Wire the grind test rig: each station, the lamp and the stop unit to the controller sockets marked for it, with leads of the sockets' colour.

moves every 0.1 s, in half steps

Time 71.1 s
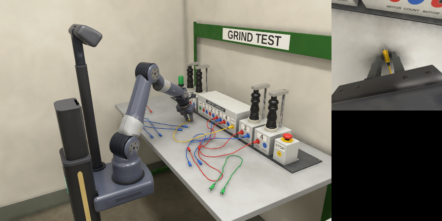C522 R528681663525591534581500441028e472582586

R500498498500500500472
hold
hold
hold
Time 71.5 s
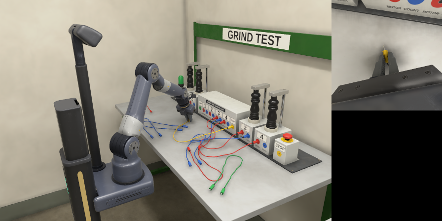C522 R528681663525591534581500441011e472582586

hold
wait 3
R498476498
R501452494500502500500
R510428477500506500500
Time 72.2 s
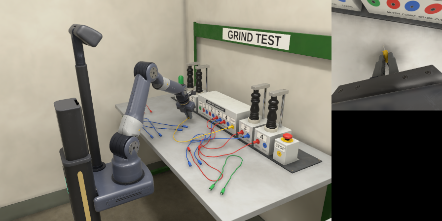C522 R528675662525591534580500440011e470581584

R525422454500508500500
R539442425502510500500
R552472403500510500500
R556490395500510500500
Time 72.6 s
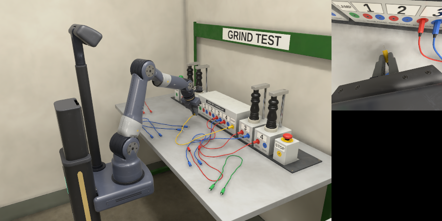C522 R538665645528590532575500434011e468575573

R556494395500510500500
R554496395500510500500
R555496393498510500500
R557496393498510500500
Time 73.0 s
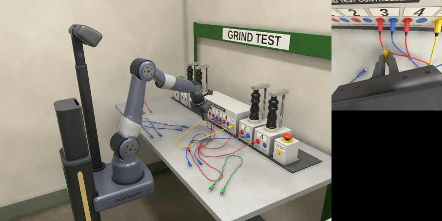C522 R550664622530591530570500429011e469573564

R556496395500510500500
R554496395500510500500
R555496393498510500500
R554496395498510500500
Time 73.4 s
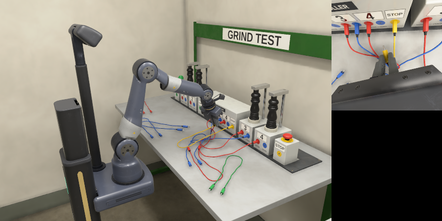C522 R560663602531591528566501425011e472573557

R557496393500512498500
R557496393500512498500
R556496395500510500500
R556496395500510500500
